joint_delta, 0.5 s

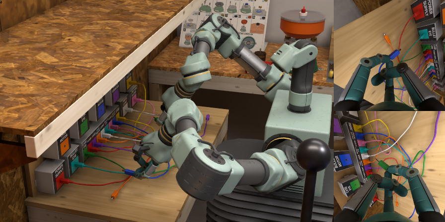R joints 130 2 -96 105 -119 116 100, 437 25 122, 51 -23 -83, -61 58 -53, 12, tips 0 28 100, 7 1 143, -7 0 143. L joints 139 61 -115 139 -123 91 50, 433 268 80, 59 -1 -81, 81 0 59, 13, tips 0 -28 100, 6 -3 143, -7 -4 143. Torso joints 46. Base. Camera -33 1433 846, 28 -86 -42, -95 -30 -1

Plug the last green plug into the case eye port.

R413484514287468277209488t500500500i491499495m509499495 L500500500501499500501487t500500500i491502496m510500495 B500500500
